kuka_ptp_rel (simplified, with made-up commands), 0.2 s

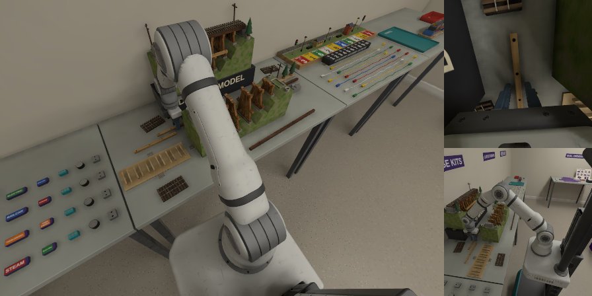R joints -2 44 93 1 43 86, 647 25 17, 0 1 -100, -99 -11 0, 28. Torso joints 503. Base. Head -27 53. Camera -10 117 676, 53 -27 -80, -45 -89 0

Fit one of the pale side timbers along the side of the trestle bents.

PTP_REL {A1 0.02, A2 0.23, A3 -0.07, A4 0.01, A5 -0.14, A6 -0.02}
